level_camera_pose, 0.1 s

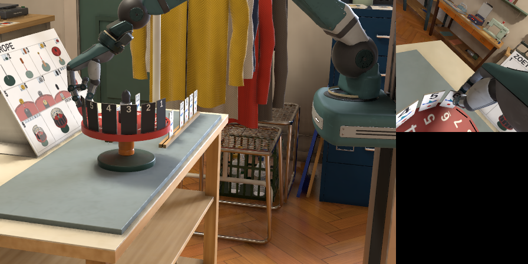R -257 370 1485, 0 98 -18, -100 0 0, 0, tips 14 39 125, 16 56 126, 6 44 69. Camera 541, 1 28 96, 100 -2 0
R436593621500598482400500500000t500500500i500500500m500500500

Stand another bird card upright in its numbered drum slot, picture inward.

R436593621500598482400499500005t501492500i499507500m500500502
